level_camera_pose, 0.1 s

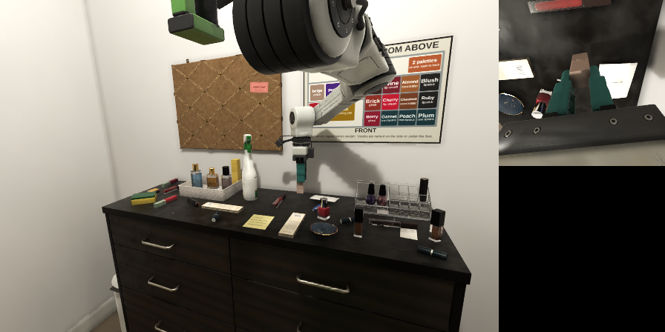R 185 256 915, 0 100 0, 34 0 94, 24. Base. Camera 361, -1 22 98, 100 5 0
R546564479500600500534500594024 B500500500

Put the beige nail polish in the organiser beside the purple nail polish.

R558555476500600500535500594000
